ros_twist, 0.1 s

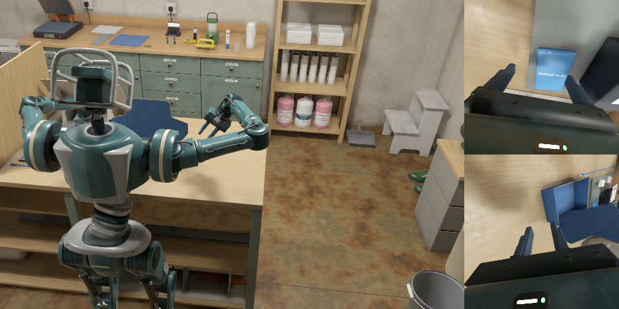R 454 -279 214, 0 58 -82, -1 82 58, 35. L 624 329 54, 20 -1 -98, 2 100 -1, 100. Base. Camera -1090 -533 1156, 83 7 -56, 10 -99 3

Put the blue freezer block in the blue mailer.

right_twist: {linear: {x: 0.000, y: 0.000, z: 0.000}, angular: {x: 0.00, y: 0.00, z: 0.00}}
right_gripper: {position: 0.035}
left_twist: {linear: {x: 0.044, y: 0.074, z: -0.004}, angular: {x: 0.02, y: -0.06, z: 0.22}}
left_gripper: {position: 0.100}
cmd_vel: {linear: {x: 0.000, y: 0.000}, angular: {z: 0.00}}
